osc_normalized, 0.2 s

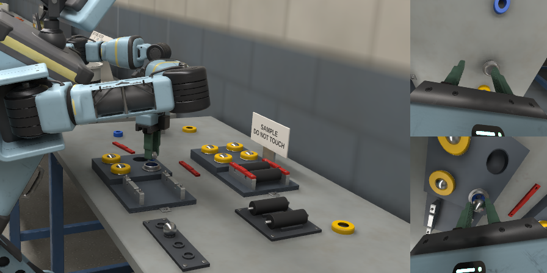R 390 -16 77, -1 -1 -100, 67 74 -1, 29. L 499 394 90, -1 -1 -100, -1 100 -1, 61. Base. Camera 53 -1456 564, 31 91 -28, 95 -31 6

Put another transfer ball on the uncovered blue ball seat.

[0.001, 0.007, -0.009, 0.000, 0.000, 0.000, 1.00, 0.064, 0.244, -0.045, 0.005, -0.002, 0.000, -0.11, 0.000, 0.000, 0.000]
